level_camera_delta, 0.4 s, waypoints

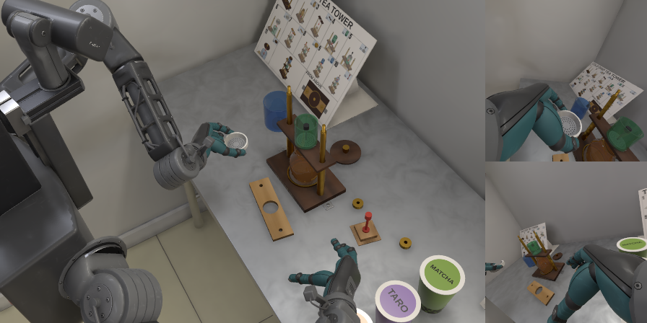R 67 1006 534, -50 57 65, 79 0 62, 96, tips 15 -12 123, 21 106 124, 4 106 125, -13 107 122. L -99 990 851, 73 62 30, 39 -1 -92, 35, tips 15 -12 124, 15 -79 126, 6 -45 63, -10 -42 56. Base. Camera 2010, -6 78 62, 100 8 0

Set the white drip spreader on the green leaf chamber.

R500500500 L612464528500511501485t501487499i501512499m500500500r500500500 B500500500
